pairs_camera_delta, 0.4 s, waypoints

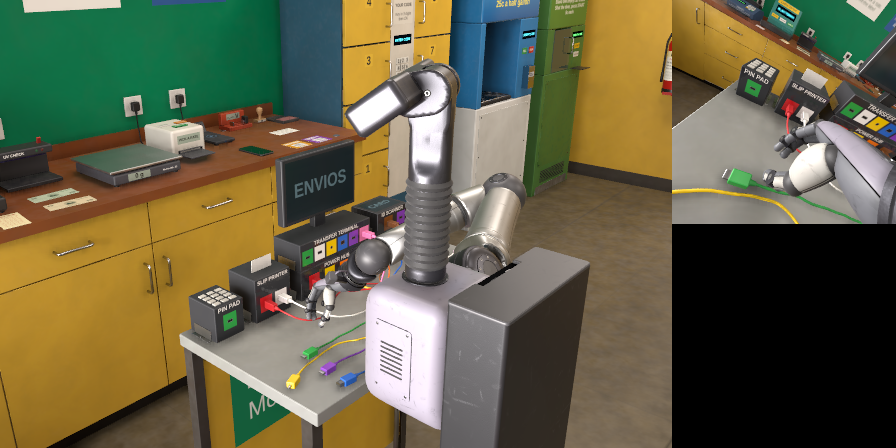R -41 200 1409, -29 94 16, -54 -30 79, 25, tips 12 21 104, 20 58 106, 6 59 106, -8 34 55. Base. Camera 1617, -1 -93 -36

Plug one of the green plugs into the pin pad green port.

position x=-29 y=+69 z=-24 rotation rx=-0.5 ry=-6.1 rz=-3.0 grip=+1 thumb thumb_x=+0 thumb_y=+0 thumb_z=+1 index index_x=+0 index_y=+0 index_z=+0 middle middle_x=+0 middle_y=+1 middle_z=+0 ring ring_x=+0 ring_y=+0 ring_z=+0 | base forward=+0 left=+0 turn_left=+0.0
